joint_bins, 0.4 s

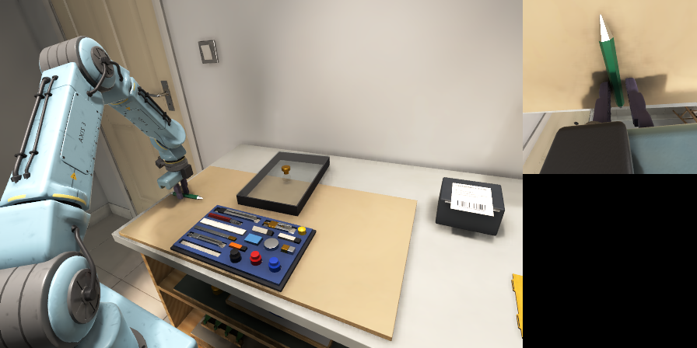R joints -37 49 -11 93 2 45 91, 546 280 30, 1 0 -100, -99 -13 -1, 21. Torso joints 502. Base. Camera 16 -402 499, 72 50 -48, 51 -85 -12

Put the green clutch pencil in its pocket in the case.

128 128 128 128 128 128 128 0 128 128 128 128
